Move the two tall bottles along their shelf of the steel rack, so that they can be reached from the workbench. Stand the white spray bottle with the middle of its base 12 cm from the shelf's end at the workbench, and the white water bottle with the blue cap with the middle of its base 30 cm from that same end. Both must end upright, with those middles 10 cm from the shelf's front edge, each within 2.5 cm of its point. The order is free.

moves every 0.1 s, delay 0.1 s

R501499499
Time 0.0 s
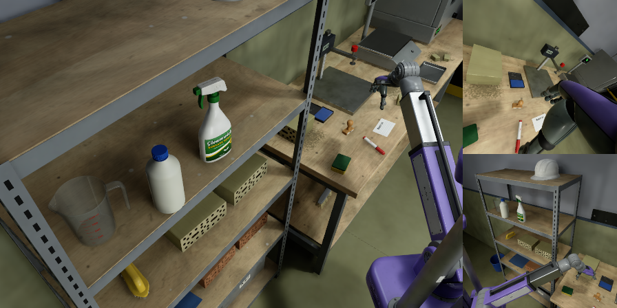C545 R648738570500600500491500600093t515490622i521603619m504605623r487605619l472601598e657698520

R497497495500500502500t500504500i500497501m500496500r500496500l500498501
R490492488499499504500t500506501m500498500l500497502
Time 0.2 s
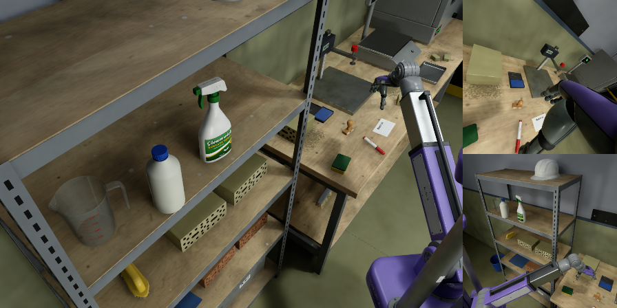C545 R648738570499600500491500600093t515491622i521603619m504604623r487604620l472601599e657698520

R481487479498498507500t501520502i500490503m500494501
R473482472497497509500t500501500i500499501m500498500l500499500
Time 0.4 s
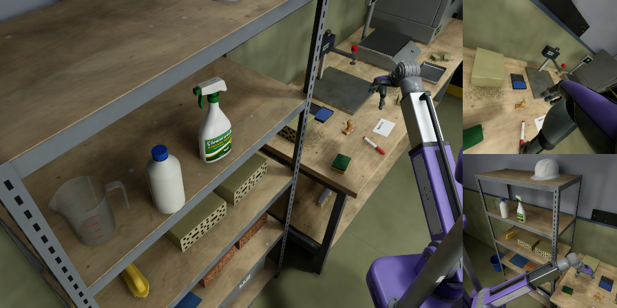C545 R644736566495600498490501599086t515499623i521599621m504602623r487601620l472599600e656696517

R468479466496496512500t500508500i500496501m500496500
R466478463496496513500t500492498i500503499m500501499
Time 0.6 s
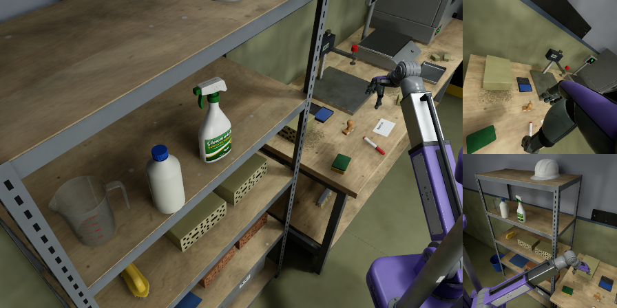C545 R635730557485599495486503599081t515502623i521597621m504599623r487601619l472599600e654693512

R466478463496496513500
R465478463495496513500t500493499
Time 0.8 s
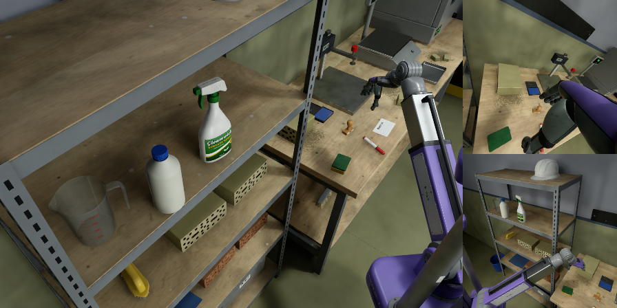C545 R630727552479598493484504599087t515498622i521599621m504600623r487601619l472599600e652691507

R465477463495496513500
R465477463496496513500
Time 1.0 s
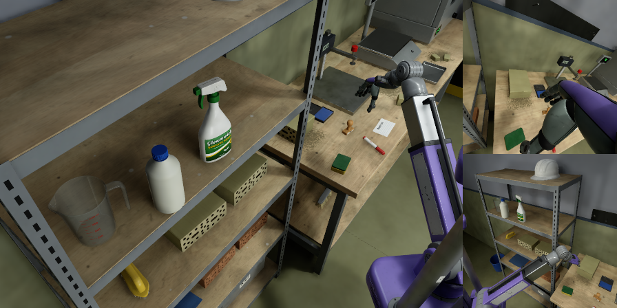C545 R622722544471595489481506598090t515495622i521599620m504601622r487601619l472599600e650688502

R465478463496496514500
R465477463495496514500
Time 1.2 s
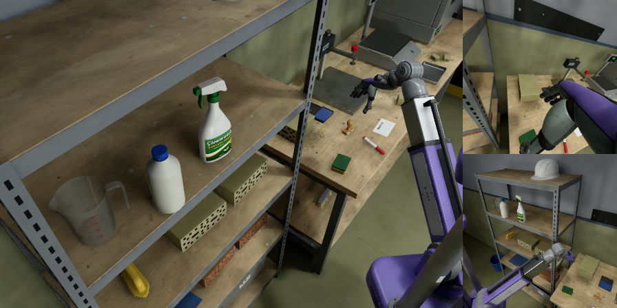C545 R615718536463592486478506597090t515495622i521599620m504601622r487601619l472599600e647686496

R465477464495496513500
R465477464496496513500
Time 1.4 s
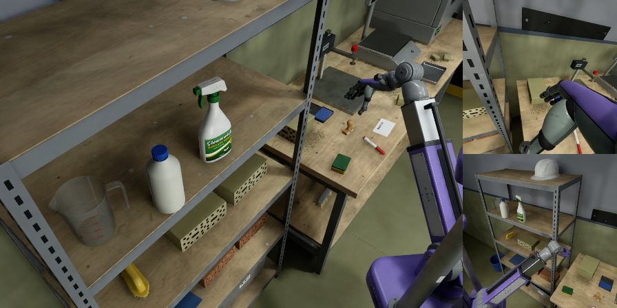C545 R607713529455588482475507597090t515495622i521599620m504601622r487601619l472599600e645684492

R464477464496496514500
R464476465496496514500
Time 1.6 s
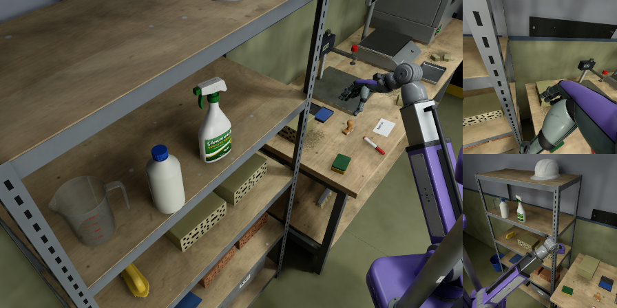C545 R600709521448583479472507596090t515495622i521599620m504601622r487601619l472599600e642682487

R463477467495496514500
R462477468495496513500
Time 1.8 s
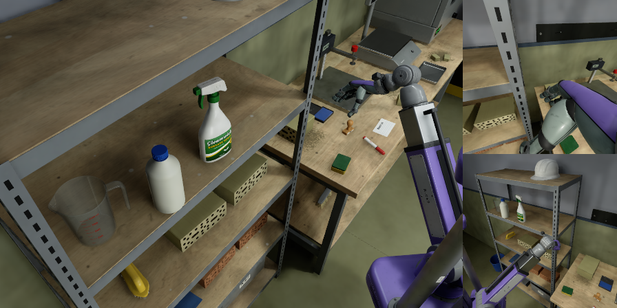C545 R590703512440575473468508594090t515495622i521599620m504601622r487601619l472599600e639681483

R461478469495496513500
R459479469496496514500
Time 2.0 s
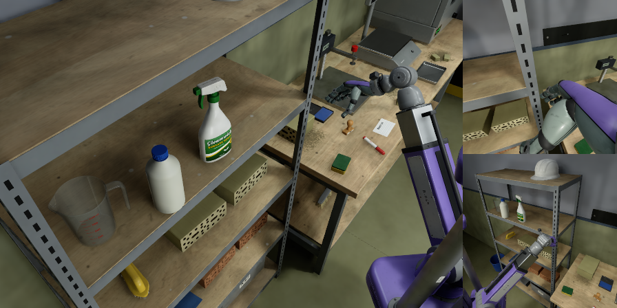C545 R583699507436571470466508594090t515495622i521599620m504601622r487601619l472599600e635680479

R458480470496495514500
R457480472496495514500
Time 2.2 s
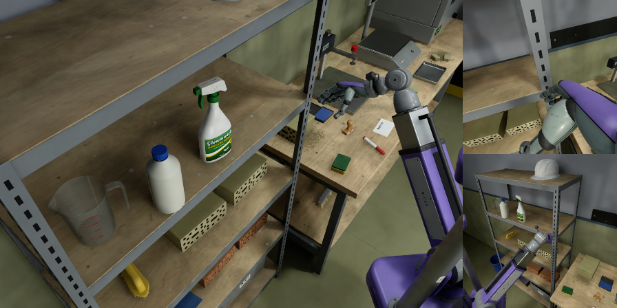C545 R572694500430562465461507592090t515495622i521599620m504601622r487601619l472599600e630680476

R455481474495496514500
R454484475495496514500
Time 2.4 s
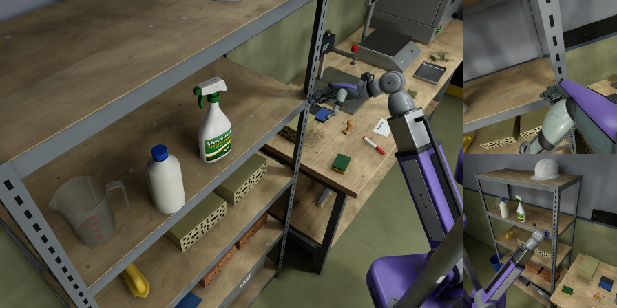C545 R565691495426556462459507591090t515495622i521599620m504601622r487601619l472599600e625680473

R452486476495496514500
R452487478495496514500
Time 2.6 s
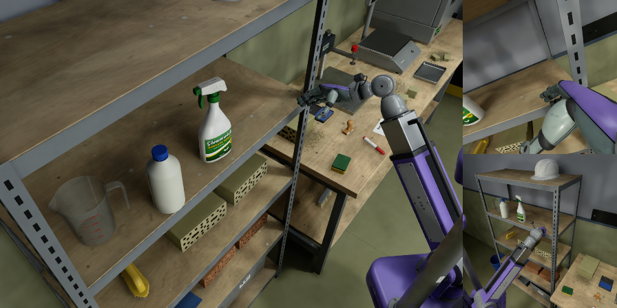C545 R552687489422546457454506589090t515495622i521599620m504601622r487601619l472599600e619682471

R450488479495496514500
R449490480495496514500
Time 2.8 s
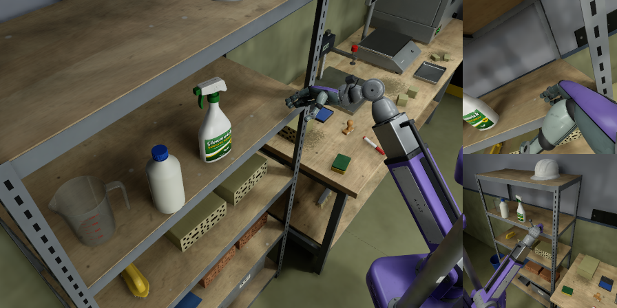C545 R544686486420539454452505588090t515495622i521599620m504601622r487601619l472599600e612683469

R448492481495496514500
R448494483494496513500
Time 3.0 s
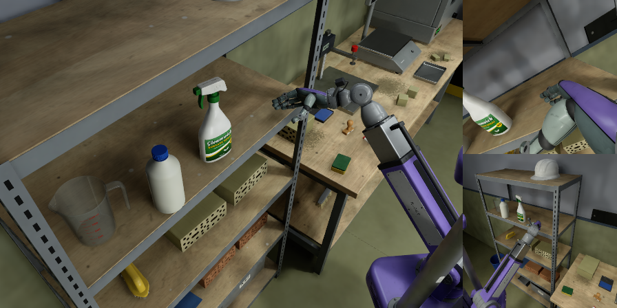C545 R531683480418528449448503585090t515495622i521599620m504601622r487601619l472599600e604686468

R449495484494497513500
R451496485495497513500
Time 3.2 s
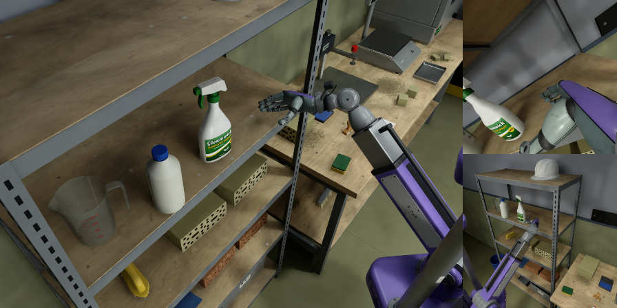C545 R520682477418519446446502584090t515495622i521599620m504601622r487601619l472599600e595688467

R460497487496497511500
R471498490497498508500
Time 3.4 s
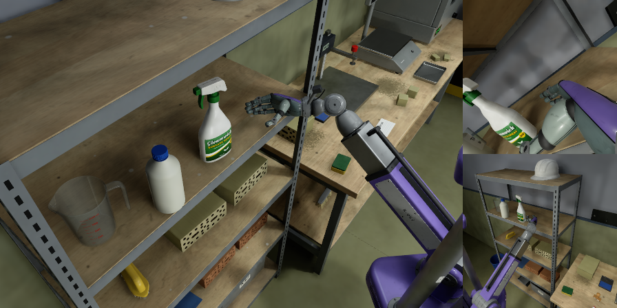C545 R512682474418512444444500583090t515495622i521599620m504601622r487601619l472599600e587691466

R484498494
R494499498499500502500
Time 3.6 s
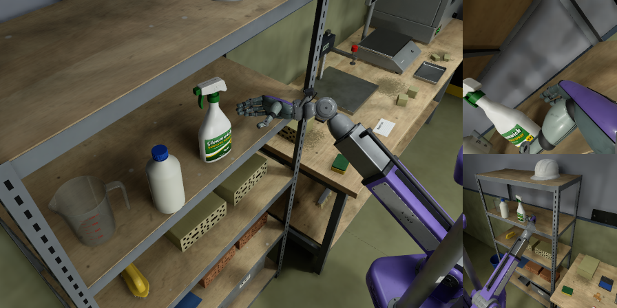C545 R510681473418510444443500582090t515495622i521599620m504601622r487601619l472599600e584693465

R500499500
hold
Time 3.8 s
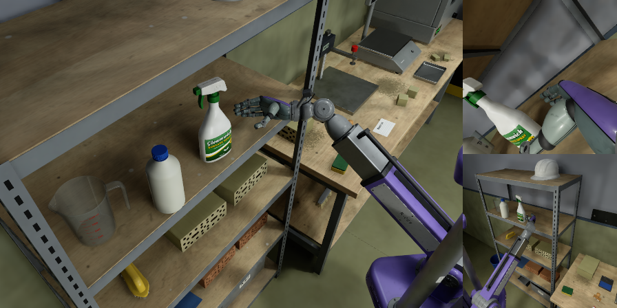C545 R509681473418509443443500582090t515495622i521599620m504601622r487601619l472599600e584693465

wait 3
R502498500
R503498500
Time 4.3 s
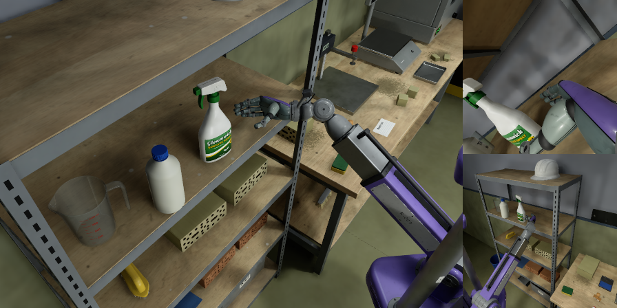C545 R509681473418509444443500582090t515495622i521599620m504601622r487601619l472599600e584693465

hold
hold
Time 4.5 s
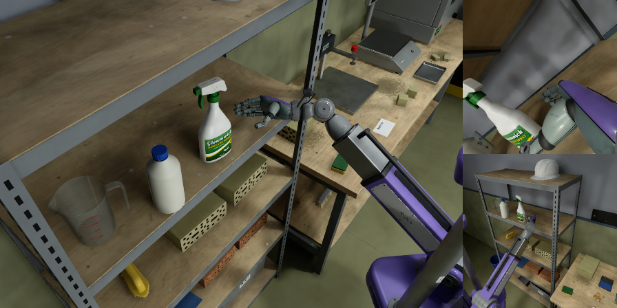C545 R510681473418509444443500582090t515495622i521599620m504601622r487601619l472599600e584693465

R500499499
R494499495
R485499489
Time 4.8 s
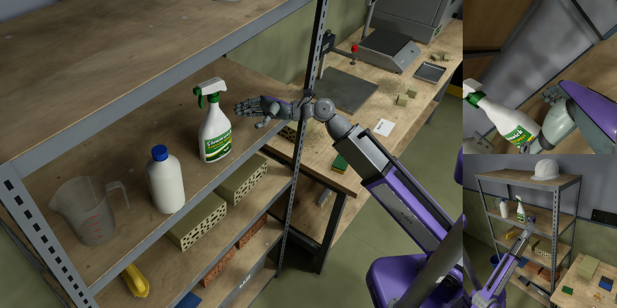C545 R509681473418509444443500582090t515495622i521599620m504601622r487601619l472599600e583693464

R475500482
R468500478500499500500
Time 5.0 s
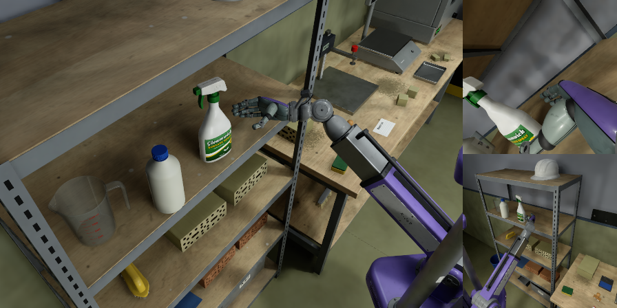C545 R503681469418509443443500582090t515495622i521599620m504601622r487601619l472599600e579693462

R468500477
R471500479
